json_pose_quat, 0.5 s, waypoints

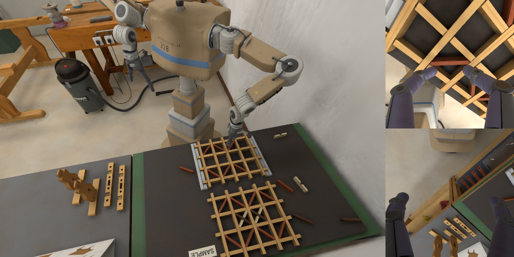R 345 -24 339, 0 0 -100, 0 100 0, 126, tips 0 -74 146, 0 74 147. L 240 459 77, 0 0 -100, 100 0 0, 40, tips 0 29 146, 0 -28 146. Base. Camera 777 601 881, -49 -37 -79, -56 83 -4
{"right": {"position": [0.345, -0.024, 0.339], "rotation": [0.000, 0.000, -1.000, 0.001], "gripper": 0.126, "thumb": [0.000, -0.074, 0.146], "index": [0.000, 0.074, 0.147]}, "left": {"position": [0.240, 0.459, 0.077], "rotation": [0.000, 0.707, 0.708, 0.001], "gripper": 0.040, "thumb": [0.000, 0.029, 0.146], "index": [0.000, -0.028, 0.146]}, "base": [0.000, 0.000, 0.000]}

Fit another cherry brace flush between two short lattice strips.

{"right": {"position": [0.345, -0.023, 0.339]}, "left": {"position": [0.256, 0.452, 0.081], "rotation": [0.005, 0.700, 0.714, 0.003], "gripper": 0.023, "thumb": [0.000, 0.022, 0.145], "index": [0.000, -0.017, 0.144]}}
